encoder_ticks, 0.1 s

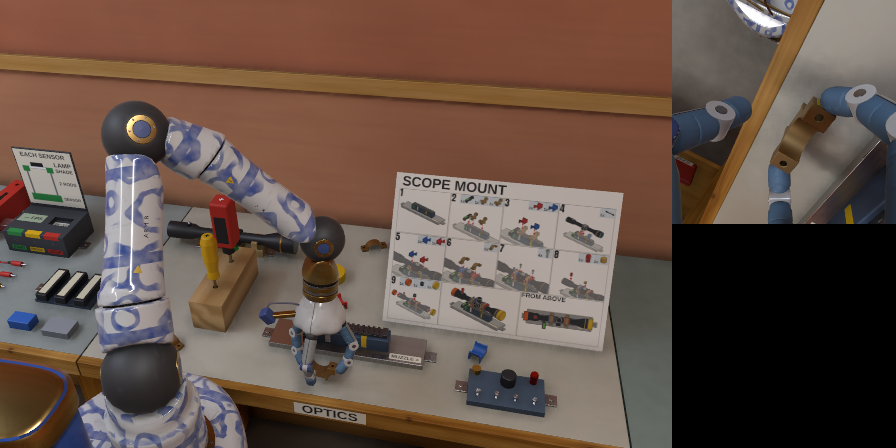R joints -24 35 -73 131 33 52 -67, 273 -195 52, -20 2 -98, 98 -9 -20, 58, tips 0 -34 145, 35 16 146, -36 16 146. Torso joints 487. Base. Camera -489 -423 915, 80 20 -57, 22 -98 -3
1778,2444,1223,3542,2422,2638,1288,58,0,-34,145,35,16,146,-36,16,146,487,0,0,2048

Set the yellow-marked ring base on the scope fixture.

1734,2449,1121,3499,2414,2752,1408,44,0,-34,145,24,14,144,-25,14,144,487,0,0,2048
